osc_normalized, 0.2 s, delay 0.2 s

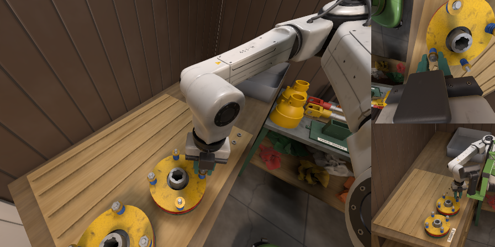R 571 -49 945, 0 0 -100, 86 52 0, 25. Base. Camera 493 130 1305, 44 -56 -70, -79 -62 0

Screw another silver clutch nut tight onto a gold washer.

[0.001, -0.001, 0.000, 0.009, -0.010, 0.695, 0.47, 0.000, 0.000, 0.000]
